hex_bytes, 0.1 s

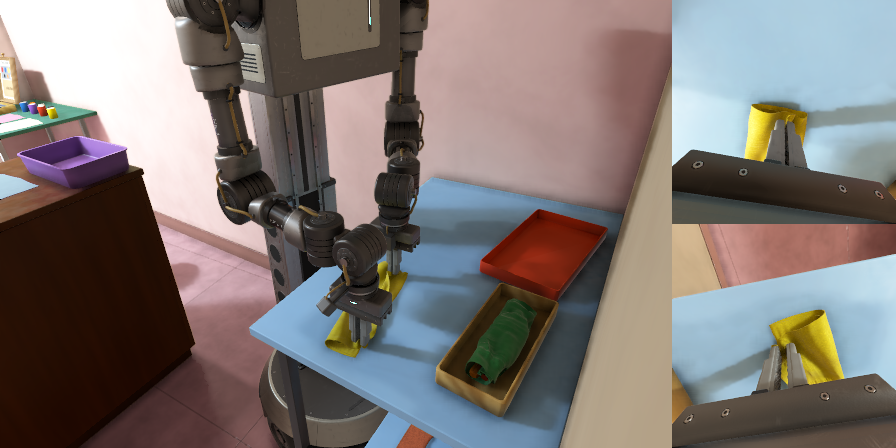R 9 603 611, -3 100 2, -84 -4 55, 10. L 101 598 829, 0 100 0, 83 0 -55, 2. Base. Camera 623, -3 49 87, 100 7 0

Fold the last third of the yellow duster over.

800811804800800800E94800800800800800800FC6800800800
